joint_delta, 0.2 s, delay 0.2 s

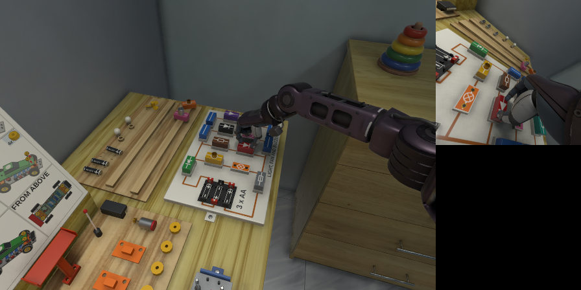R joints 82 61 -92 49 107 -46 -24, 586 -479 57, 0 0 -100, 100 10 0, 13, tips 13 21 105, 13 58 106, 6 37 62, -9 34 55, -18 33 50. Torso joints 571. Base. Camera 332 3 568, 42 -58 -70, -80 -60 2

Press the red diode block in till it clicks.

R470499507494511519486501t499499500i500500500m500499499r500500500l500500500 B500500500
